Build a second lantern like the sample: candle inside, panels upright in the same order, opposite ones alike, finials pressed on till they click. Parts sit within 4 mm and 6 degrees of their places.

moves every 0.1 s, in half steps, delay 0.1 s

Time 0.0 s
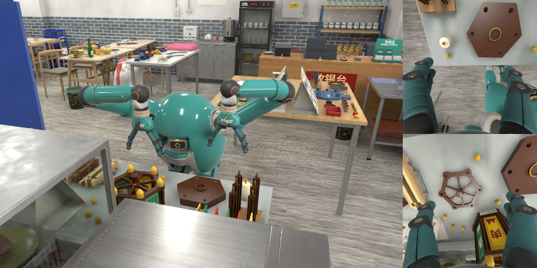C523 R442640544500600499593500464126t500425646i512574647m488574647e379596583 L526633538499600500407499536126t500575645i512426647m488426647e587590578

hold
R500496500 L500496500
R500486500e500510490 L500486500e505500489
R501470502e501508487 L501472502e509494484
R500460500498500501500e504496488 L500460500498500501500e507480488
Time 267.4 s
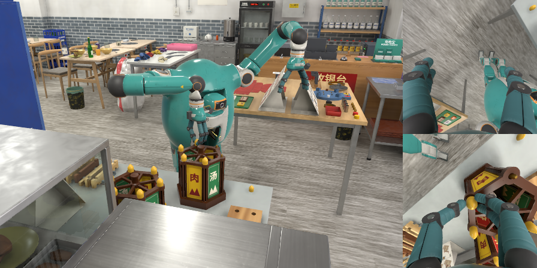C523 R495634554501600494564495423024t500480645i512519646m488523646e420577556 L608594616499600499408499461126t500575645i512426647m488426647e612537690

hold
hold
R500488500
R500472500
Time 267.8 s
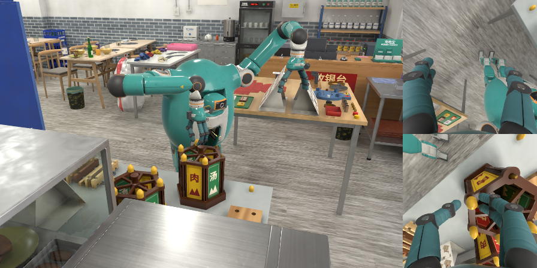C523 R495634554501600494564495423032t500475645i512524647m488524647e420577556 L608594616500600499408499461126t500575645i512426647m488426647e612537690

R499460498
R499456498500496500500
R488460486498488501500
R474470469495480503500
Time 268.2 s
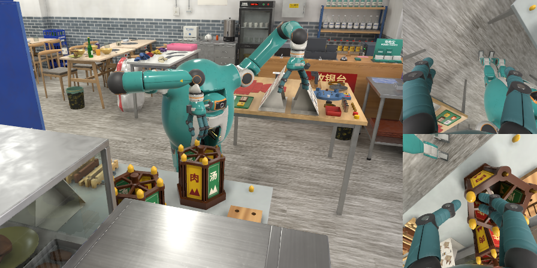C523 R495625554501600494566494425032t500475645i512524647m488524647e419573557 L608594616499600499408499461126t500575645i512426647m488426647e612537690

R457484447496476505500
R445496429496478505500
R436506420495480503500
R435510418497482502500
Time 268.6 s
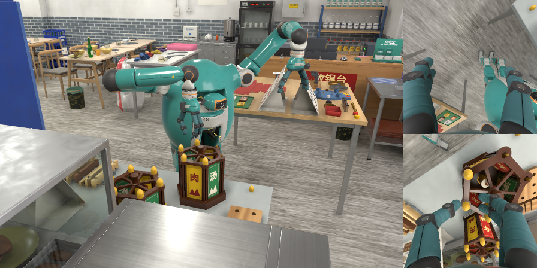C523 R485623541499600491577495437032t500475645i512524647m488524647e410574561 L608594616499600499408499461126t500575645i512426647m488426647e612537690

R435516418497482502500
R438518419495480503500e472504516
R445522426493476504500e480500513
R452526436493470504500e484508508
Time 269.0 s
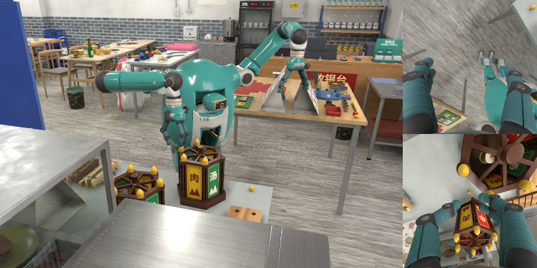C523 R470626523499599488586495449032t500475645i512524647m488524647e404575565 L608594616499600499408499461126t500575645i512426647m488426647e612537690

R466544453492468506500e485518506
R480560470492468506500e489520502
R489576483493468504500
R492596491493472504500
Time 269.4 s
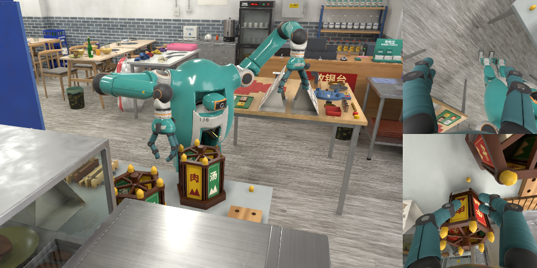C523 R464637514499599483596496471032t500475645i512524647m488524647e402579565 L608594616500600499408499461126t500575645i512426647m488426647e612537690

R495604496495476503500
R498604497495480503500
R499596498497484502500
R500586500497488502500
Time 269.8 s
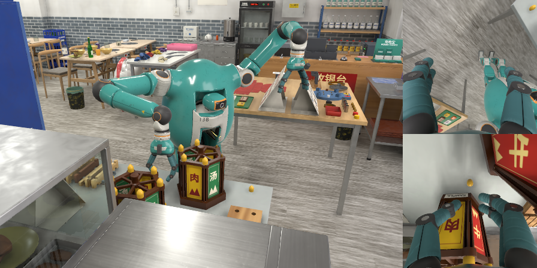C523 R463659513499598480599499488032t500475645i512524647m488524647e402588564 L608594616499600499408499461126t500575645i512426647m488426647e612537690

R498564501497492502500
R500544500498494501500
R500522500
hold
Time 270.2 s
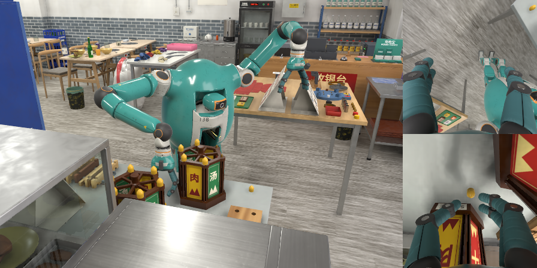C523 R462672513499598478600500494032t500475645i512524647m488524647e403593563 L608594616500600499408499461126t500575645i512426647m488426647e612537690

hold
R500500500
hold
R499510496
R500522493e507504496
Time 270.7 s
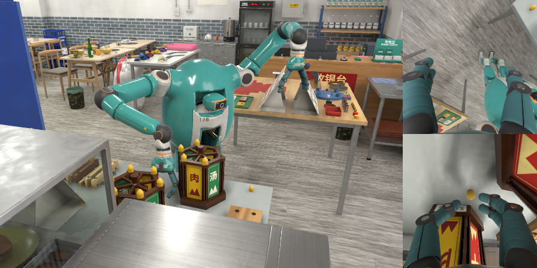C523 R463672513499598478600500494032t500475645i512524647m488524647e403593563 L608594616499600499408499461126t500575645i512426647m488426647e612537690

R500532493
R500534490
R500534493
R500526493
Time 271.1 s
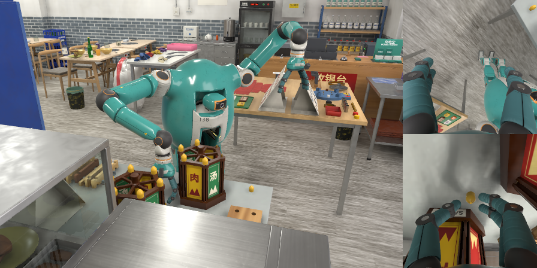C523 R462680511499598478600500494032t500475645i512524647m488524647e405596562 L608594616500600500408499461126t500575645i512426647m488426647e612537690

R499516496
hold
hold
Rt500501501i500497500m500497500
